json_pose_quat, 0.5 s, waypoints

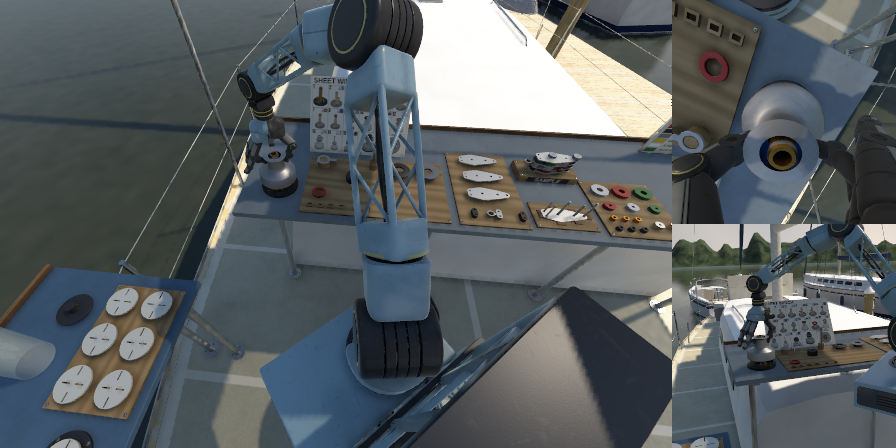R 788 -98 121, 1 0 -100, 34 94 0, 54, tips 0 -43 171, 30 102 174, 0 34 165, -30 95 176. Base. Camera 2 161 770, 50 -34 -79, -56 -83 0
{"arm": {"position": [0.788, -0.098, 0.121], "rotation": [0.003, 0.171, 0.985, -0.002], "gripper": 0.054, "thumb": [0.000, -0.043, 0.171], "index": [0.030, 0.102, 0.174], "middle": [0.000, 0.034, 0.165], "ring": [-0.030, 0.095, 0.176]}, "base": [0.000, 0.000, 0.000]}

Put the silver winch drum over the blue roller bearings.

{"arm": {"position": [0.788, -0.097, 0.090], "rotation": [0.001, 0.171, 0.985, -0.003], "gripper": 0.039, "thumb": [0.000, -0.025, 0.165], "index": [0.030, 0.108, 0.170], "middle": [0.000, 0.010, 0.155]}}
